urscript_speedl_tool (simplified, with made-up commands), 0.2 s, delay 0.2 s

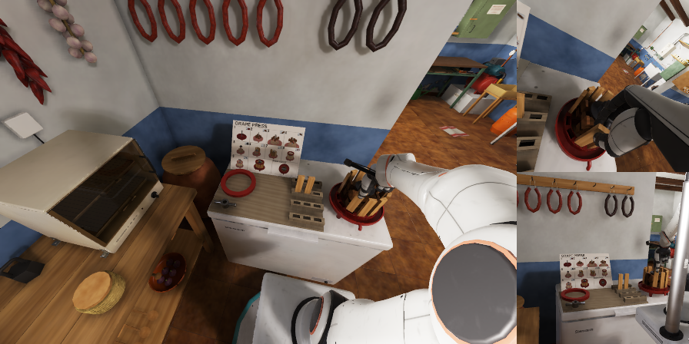R 432 572 431, 1 100 3, 66 -3 75, 9, tips 21 50 176, 34 81 178, 9 80 178, -15 61 79, -32 60 72. Base. Head 12 46. Camera 1637, 0 72 69, 100 0 0

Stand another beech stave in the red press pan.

speedl(in_tool([-0.010, 0.006, 0.010, 0.01, 0.00, -0.04]), a=5)
rq_move(255)
set_thumb([0.000, 0.000, 0.000])
set_index([0.000, 0.000, 0.000])
set_middle([-0.001, 0.005, 0.000])
set_ring([0.000, 0.000, 0.000])
set_little([0.000, 0.000, 0.000])
set_base([0.000, 0.000, 0.00])
set_head([0.00, 0.00])
